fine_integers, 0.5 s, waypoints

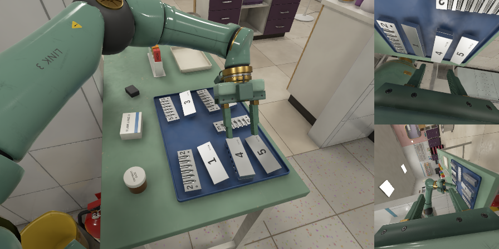R 511 -201 221, 50 86 -9, -5 -8 -100, 60. L 531 86 104, -49 -41 -77, 63 -78 1, 53. Camera 179 39 474, 60 34 -72, 49 -87 0
51070,-20097,22092,-16179,4431,-3989,5977,53145,8613,10401,25960,9168,-9365,5328

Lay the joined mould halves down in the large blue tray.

51085,-20095,22080,-16183,4435,-3987,5978,54230,9445,13421,25967,9134,-9392,5328
